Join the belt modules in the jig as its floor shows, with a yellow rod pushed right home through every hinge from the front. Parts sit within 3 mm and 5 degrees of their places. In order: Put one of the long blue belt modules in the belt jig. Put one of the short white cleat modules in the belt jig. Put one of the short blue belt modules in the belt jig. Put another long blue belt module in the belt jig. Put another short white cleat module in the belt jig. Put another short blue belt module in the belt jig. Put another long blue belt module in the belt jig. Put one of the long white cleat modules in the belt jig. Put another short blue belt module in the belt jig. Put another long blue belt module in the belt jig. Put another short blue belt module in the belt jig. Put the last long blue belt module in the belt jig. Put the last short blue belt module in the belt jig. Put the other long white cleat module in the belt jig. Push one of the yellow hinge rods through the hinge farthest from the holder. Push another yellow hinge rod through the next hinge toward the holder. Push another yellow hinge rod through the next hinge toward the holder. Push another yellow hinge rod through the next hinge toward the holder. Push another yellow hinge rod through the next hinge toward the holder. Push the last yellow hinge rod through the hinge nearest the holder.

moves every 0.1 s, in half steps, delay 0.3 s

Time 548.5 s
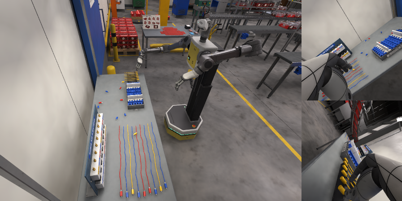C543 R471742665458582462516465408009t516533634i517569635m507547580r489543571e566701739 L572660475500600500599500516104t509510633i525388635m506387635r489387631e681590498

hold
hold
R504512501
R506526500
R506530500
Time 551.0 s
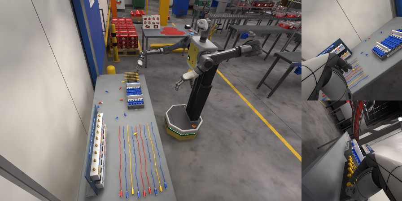C543 R472749665457582462516466407000t517539634i517562635m507547576r489541569e567704737 L572660475500600500599500516104t509510633i525388635m506387635r489387631e681590498

Rr500498501
hold
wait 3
R504482501
R511466501502500499500
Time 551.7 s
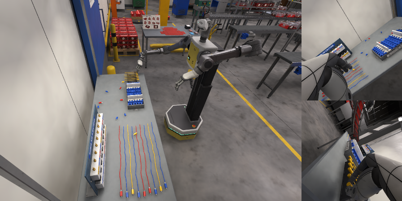C543 R472749665457582462516466407000t517539634i518562635m507547576r489538570e567704737 L572660475500600500599500516104t509510633i525388635m506387635r489387631e681590498

R532466504506500500500
R556478508511500501500
R584486513515500502500e549474559
R603494514519500501500e559468567
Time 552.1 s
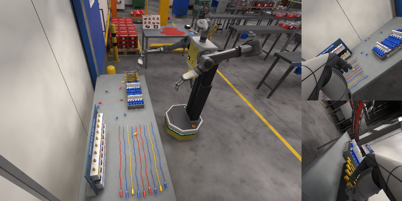C543 R474744665458583464516468407000t517539634i518562635m507547576r489538570e569702740 L571660475500600500599500516104t509510633i525388635m506387635r489387631e681590498

R612498509519500503500
R613498499519500503500
R611500481519500501500
R606500463517500502500
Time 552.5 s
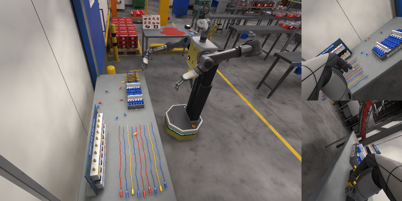C543 R494743668456586476516481403000t517539634i518562635m507547576r489538569e581696754 L572660475500600500599500516104t509510633i525388635m506387635r489387631e681591498

R597500443515500502500
R584500426513500503500e519568462
R565500410509500504500
R550500400505500503500
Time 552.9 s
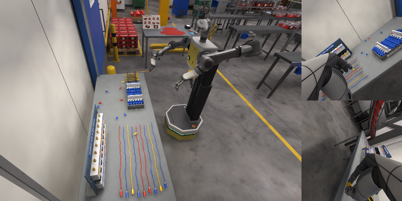C543 R517743661455588488516494401000t517539634i518562635m507547576r489538569e591698757 L572660475500600500599500516104t509510633i525388635m506387635r489387631e681591497

R538500395
R529500393
R522502390
R520502391e469558390
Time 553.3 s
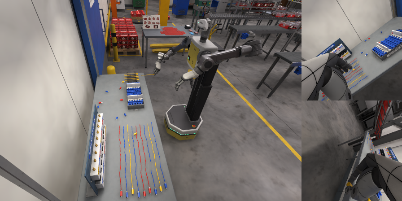C543 R528744641453588492515500401000t517539634i518562635m507547576r489538569e589715742 L572660475500600500599500516104t509510633i525388635m506387635r489387631e680591497

R520500391500500500500e472552389
R520500391e474542389
R520500391e477532392
R520500391e482524393
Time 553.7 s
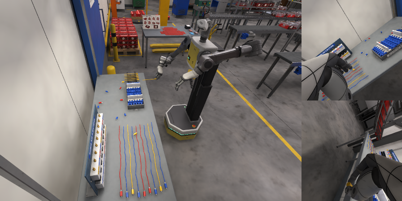C543 R532744617453588493515500401000t517539634i518562635m507547576r489538569e582728719 L572660475500600500599500516104t509510633i525388635m506387635r489387631e681591498

R521500393e486518394
R521500393e489514395
R521500393e485506398
R520498391e460484413
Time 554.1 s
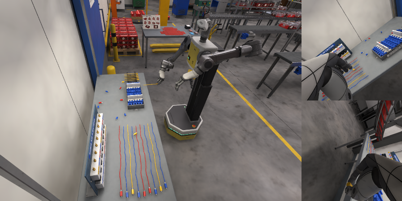C543 R536745593453588493515500401000t517539634i518562635m507547576r489538569e578733696 L572660475500600500599500516104t509510633i525388635m506387635r489387631e681590498

R520500391e440464423
R519500393e455468417
R520502395
R520500395
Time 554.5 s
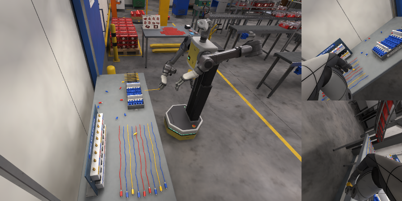C543 R540745569453588493515501401000t517539634i518562635m507547576r489538569e570730676 L572660475500600500599500516104t509510633i525388635m506387635r489387631e681590498

R514498399e489470412
R505500410e460448430
R490502439e449444456
R479500466e454454477
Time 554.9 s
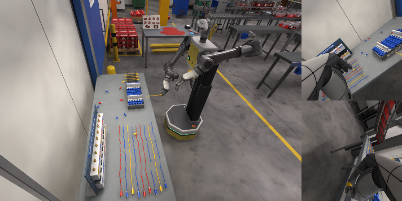C543 R543746546453588494515501401000t517539634i518562635m507547576r489538569e568725656 L572660475500600500599500516104t509510633i525388635m506387635r489387631e681590498

R482498488e473474493
hold
R501498504
hold
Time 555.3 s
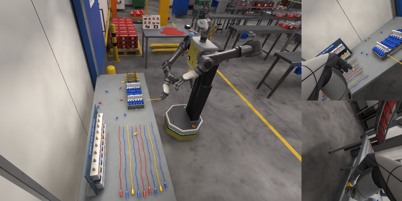C543 R540746536453588493515501401000t517539634i518562635m507547576r489538569e559716650 L571661475500600500599500516104t509510633i525388635m506387635r489387631e681590498

hold
R493500504e492494500
R486500504499502502500e485488500
R488500501e481484499
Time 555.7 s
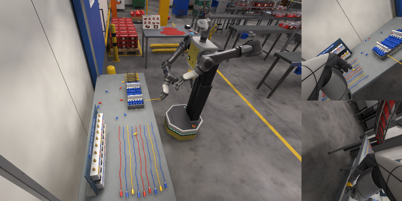C543 R541746536453588493515500401000t517539634i518562635m507547576r489538569e559716650 L572660475500600500599500516104t509510633i525388635m506387635r489387631e681590498

R490498501e483482498
R490498501e487486497
R488498501e491490496
R485498500
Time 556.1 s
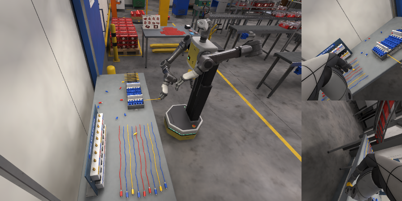C543 R538746536452587493514500401000t517539634i518562635m507547576r489538569e556713651 L572660475500600500599500516104t509510633i525388635m506387635r489387631e681590498

R485496500
R490498501
hold
hold
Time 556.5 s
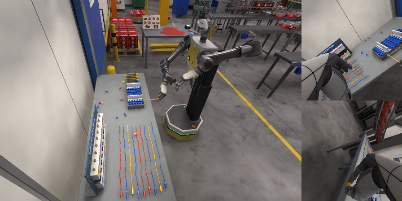C543 R534746536452587493514500401000t517539634i518562635m507547576r489538569e554712650 L572660475500600500599500516104t509510633i525388635m506387635r489387631e681590498

hold
hold
hold
R503496503
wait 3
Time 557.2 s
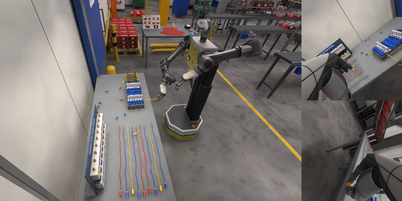C543 R534746536452587493514500401000t517539634i518562635m507547576r489538569e554712651 L572660475500600500599500516104t509510633i525388635m506387635r489387631e681590498

R479498497501502502500
R455498493
R440498491
R431498491
R429496490
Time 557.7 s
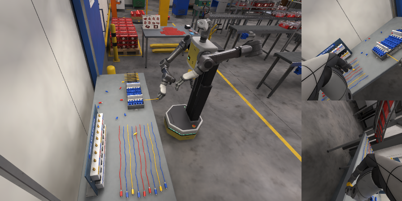C543 R531746535451587493514500401000t517539634i518562635m507547576r489538569e553710649 L572660475500600500599500516104t509510633i525388635m506387635r489387631e681590498

R431496490
R431496490
R431498491e477454477
R442496493e473448478
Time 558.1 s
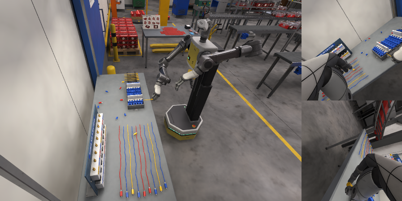C543 R516746532451587494514500401000t517539634i518562635m507547576r489538569e549704646 L572660475500600500599500516104t509510633i525388635m506387635r489387631e681590498

R453496496e482460480
R468496498e491472482
R481496499e494478485
R492496500e497486490
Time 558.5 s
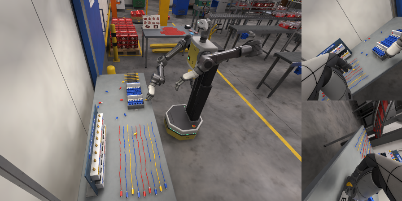C543 R502746530451587494514500401000t517539634i518562635m507547576r489538569e544694642 L572660475500600500599500516104t509510633i525388635m506387635r489387631e681590498

Re500496494
hold
R501498504
hold
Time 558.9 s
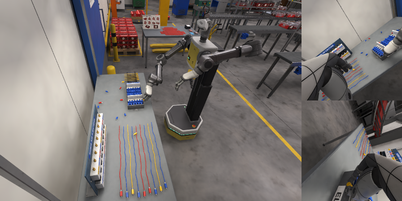C543 R498746529451587493514500401000t517539634i518562635m507547576r489538569e543692641 L572660475500600500599500516104t509510633i525388635m506387635r489387631e681590498

hold
R501498502t501507498i501492498r500499501
Rt500501500i500499500r500500501
Rt500499500i500501500r500500499
Rr500501499
Rt500499500i500500499
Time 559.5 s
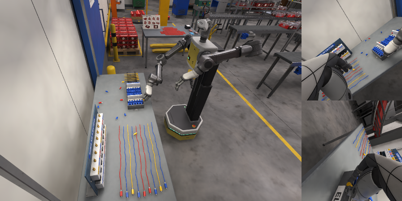C543 R498746529451587493514500401000t517539634i518562635m507547576r489537570e543692641 L572660475500600500599500516104t509510633i525388635m506387635r489387631e681590498

R499494504t500498500i500501500
R500480506t499496500i499503500
R502470514t499495500
R508472537498500501500i500502500
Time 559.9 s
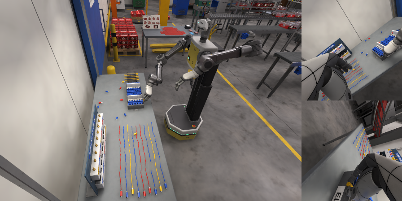C543 R498746529451587493514500401002t516538634i518564635m507547576r489538569e543692641 L572660475500600500599500516104t509510633i525388635m506387635r489387631e681590498

R513482563496500499500i500502500m500500502r500502501
R510490591493500498500i499502500r500504502
R507496610491498498500m500500502r500504502
R498498616491498498500t500499501m500500502
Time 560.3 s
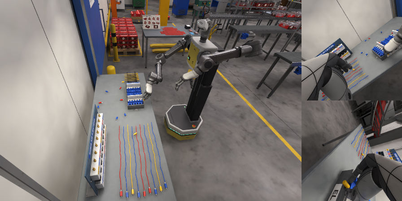C543 R499742534451587493513499401008t516533634i518567635m507547576r489538569e540693650 L572661475500600500599500516104t509510633i525388635m506387635r489387631e681590498

R490500617493500498500r500502500e492506618
R484500616493500496500
R479500615493498496500
R479500615491498496500
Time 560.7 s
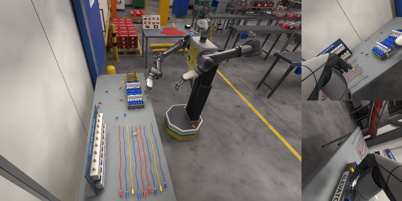C543 R499741557452587487514493401009t516532634i517569635m507547579r489542571e538698676 L572660475500600500599500516104t509510633i525388635m506387635r489387631e681590498

R479498615491500498500
R477498616491500498500
R477500616493500498500
R479500615493498498500
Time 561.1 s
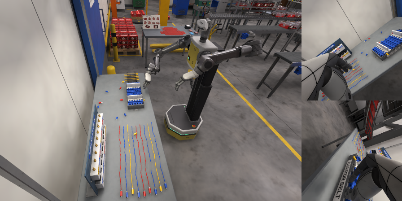C543 R495741580454587481515486402010t515532634i517569635m507547579r489543571e540696701 L572660475500600500599500516104t509510633i525388635m506387635r489387631e681590498

R479500615491498498500
R479498615491500496500
R479498613491500496500
R481498600493498498500
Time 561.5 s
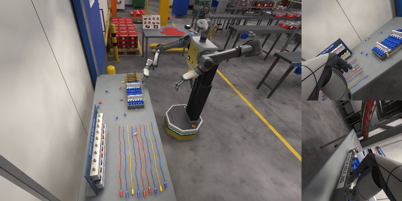C543 R490741605455586476515481403009t515532634i517569635m507547579r489543571e544687722 L572660475500600500599500516104t509510633i525388635m506387635r489387631e681590498

R485500589493498498500
R487500576
R485498568496500499500
R487496561496500499500
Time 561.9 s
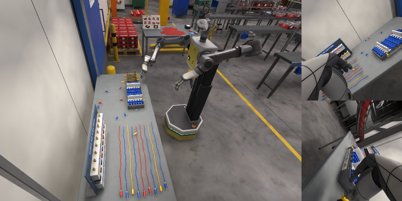C543 R486741627456585470516474405009t515532634i517569635m507547579r489543571e545669736 L572660475500600500599500516104t509510633i525388635m506387635r489387631e681590498

R489496559498500499500
R491502560498500499500
R478502572496498499500
R468504575493498498500
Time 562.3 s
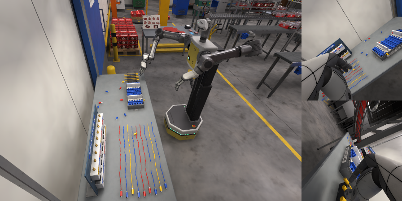C543 R483741641456583466515470406009t515532634i517569635m507547579r489543571e540646733 L571661475500600500599500516104t509510633i525388635m506387635r489387631e681590498

R464506551
R467508523e490514486
R481504507e495516495
hold
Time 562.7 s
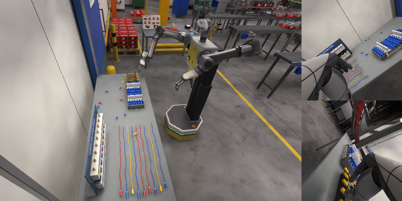C543 R477741655457582463515466407009t515532634i517569635m507547579r489543571e539643732 L572660475500600500599500516104t509510633i525388635m506387635r489387631e681590498

hold
hold
R500512500498500501500
R498526499
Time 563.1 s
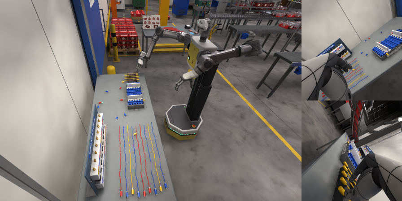C543 R473742657458583463515466407009t515532634i517569635m507547579r489543571e539645732 L572660475500600500599500516104t509510633i525388635m506387635r489387631e681590498

R498532499
R500526500
R502514501
hold
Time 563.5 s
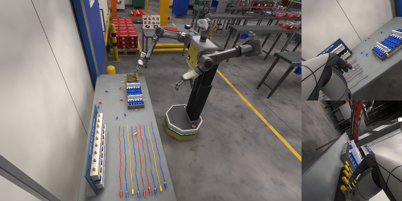C543 R473746657458582462516465407009t515532634i517569635m507547579r489543571e538649730 L572660475500600500599500516104t509510633i525388635m506387635r489387631e681590498

R502498501
hold
hold
hold
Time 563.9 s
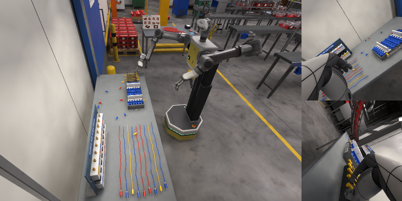C543 R473749657457582462516465407009t515532634i517569635m507547579r489543571e538651730 L572660475500600500599500516104t509510633i525388635m506387635r489387631e681590498

hold
R502498499
hold
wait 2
R501500502t501504500i500497500
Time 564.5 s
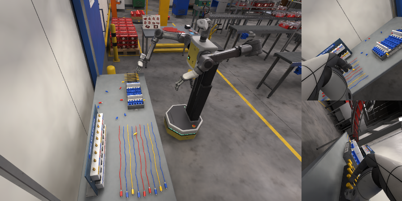C543 R473749656457582462516466407009t515532634i517569635m507547579r489543571e538651730 L572660475500600500599500516104t509510633i525388635m506387635r489387631e681590498

R501502504t501506500i500496500
Ri500495500
Rt501505500i501495500
Rt501505500i501495500
Rt500503499i500497499
Rt501508497i501491497m500500499r500500499
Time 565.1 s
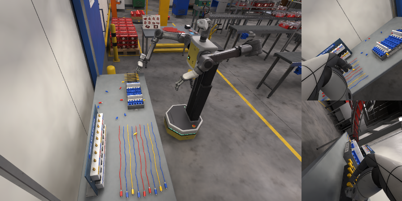C543 R473749657457582462516466407002t516537635i517565636m507547580r489543571e538651730 L572660475500600500599500516104t509510633i525388635m506387635r489387631e681590498

Rt501515494i502485494m500500496r500500497
Rt502517494i503484494
Rt502517494i503483494m500500497r500500497
Rm500500497r500497499
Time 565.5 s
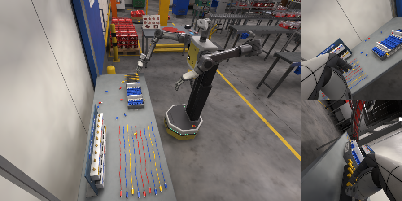C543 R473749657457582462516466407000t517539634i517563635m507547579r489544570e538651730 L572660475500600500599500516104t509510633i525388635m506387635r489387631e681590498

Rr500497499
Rr500497499
Rr500498500
Rr500498501
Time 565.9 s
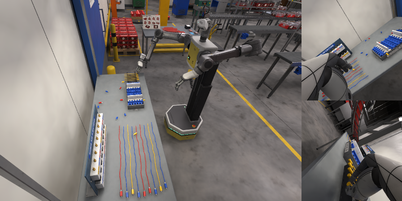C543 R473749657457582462516466407000t517540634i517562635m507547574r489542567e538651730 L572660475500600500599500516104t509510633i525388635m506387635r489387631e681590498

hold
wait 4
R504482501502500499500
R513466503
R535466505506500500500
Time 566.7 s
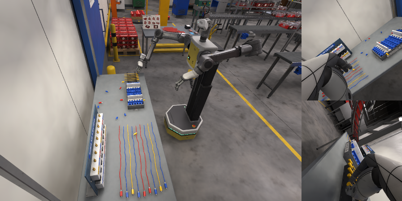C543 R473749657457582462516466407000t517540634i517562636m507547574r489539568e538651730 L572660475500600500599500516104t509510633i525388635m506387635r489387631e681590498

R560478509511500501500e526464536
R584486513515500502500e538474550
R601494514519500501500e558498569
R600498509519498501500e568530575
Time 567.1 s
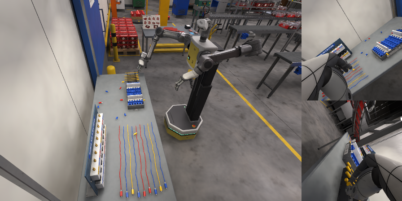C543 R479744658457584466515470406000t517540634i517562636m507547574r489539568e542644736 L572660475500600500599500516104t509510633i525388635m506387635r489387631e681590498

R589500501515498502500
R584500496515498502500
R590500482515498502500
R594498464516500504500
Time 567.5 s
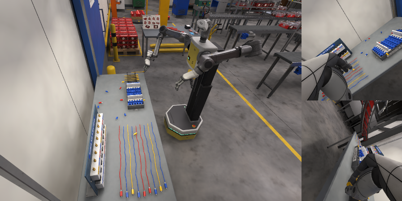C543 R499743660456587477516483403000t517540634i517562636m507547574r489539568e557651752 L572660475500600500599500516104t509510633i525388635m506387635r489387631e681591498

R590500443514500505500
R581500424511500503500
R564502408509500502500
R549502398505500503500
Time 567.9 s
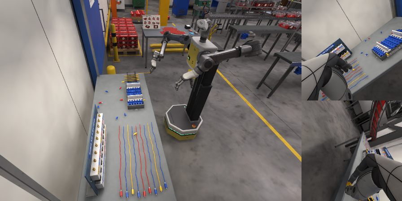C543 R518744653454588488517495402000t517540634i517562636m507547574r489539568e570670758 L572660475500600500599500516104t509510633i525388635m506387635r489387631e681591498

R537502391502500501500
R530502388
R524500388
R522500389e457558394
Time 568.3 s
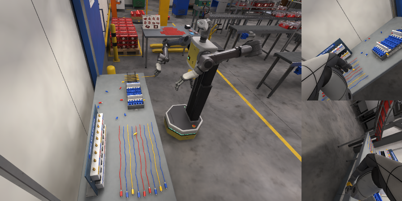C543 R529744632453588492517500401000t517540634i517562636m507547574r489539568e564691745 L571660475500600500599500516104t509510633i525388635m506387635r489387631e681591498

R522502389e460550391
R520500389
R520502389
R520500389
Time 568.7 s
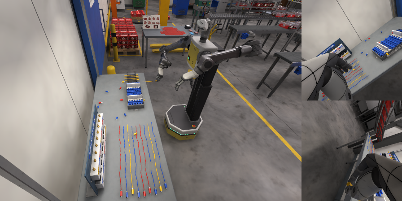C543 R533745608453588492517500401000t517540634i517562636m507547574r489539568e555704723 L572660475500600500599500516104t509510633i525388635m506387635r489387631e681591498

R522500390
R522502390
R520500391
R519500392
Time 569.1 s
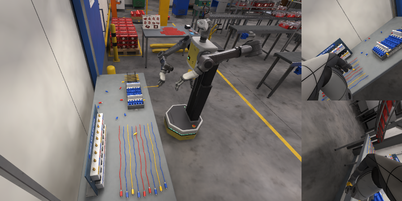C543 R537745583453588492517501401000t517540634i517562636m507547574r489539568e550712697 L572660475500600500599500516104t509510633i525388635m506387635r489387631e681591498

R514502397
R506502407
R492500432
R481500462
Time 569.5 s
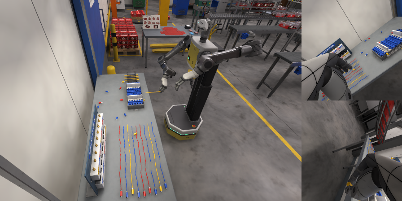C543 R541746559453588493517501401000t517540634i517562636m507547574r489539568e550714673 L572660475500600500599500516104t509510633i525388635m506387635r489387631e681591498

R484500486
hold
hold
hold
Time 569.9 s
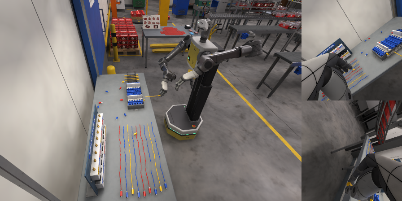C543 R538747549453588492517501401000t517540634i517562636m507547574r489539568e550712663 L572661475500600500599500516104t509510633i525388635m506387635r489387631e681590498

hold
hold
hold
R499498504
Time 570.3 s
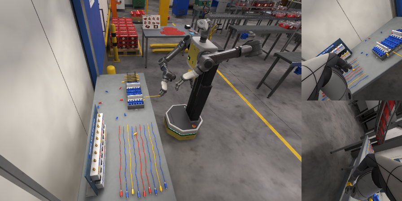C543 R538747549453588492517500402000t517540634i517562636m507547574r489539568e550713664 L572660475500600500599500516104t509510633i525388635m506387635r489387631e681591498

hold
hold
hold
R496498501501500502500
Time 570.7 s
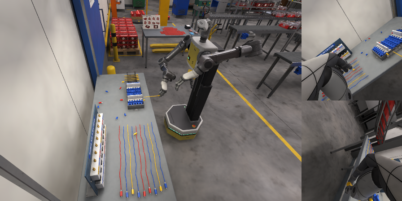C543 R538747549453588492517500402000t517540634i517562636m507547574r489539568e550713664 L572660475500600500599500516104t509510633i525388635m506387635r489387631e681591498

R492498500499500504500
R490498501
R490498503
R490496501
R487496499
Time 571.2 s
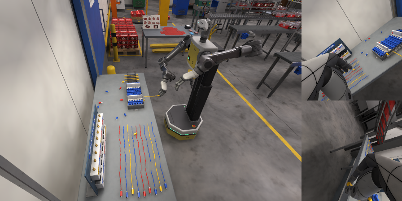C543 R536747549452587492517500402000t517540634i517562636m507547574r489539568e550712664 L572660475500600500599500516104t509510633i525388635m506387635r489387631e681591498

R485498498
R485498500
R490498501
hold
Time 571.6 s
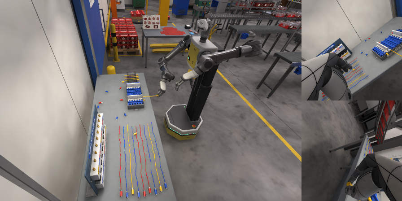C543 R533746548452587492517500402000t517540634i517562636m507547574r489539568e549711663 L572660475500600500599500516104t509510633i525388635m506387635r489387631e681591498

hold
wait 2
R479498499
R455498493
R440498491
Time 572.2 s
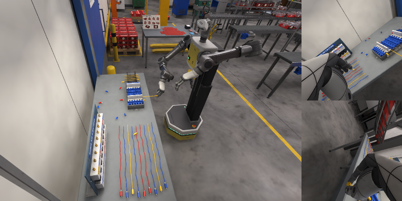C543 R532746548451587492517500402000t517540634i517562636m507547574r489539568e549711663 L572660475500600500599500516104t509510633i525388635m506387635r489387631e681591498

R433498489
R429496490
R431496490
R431496491
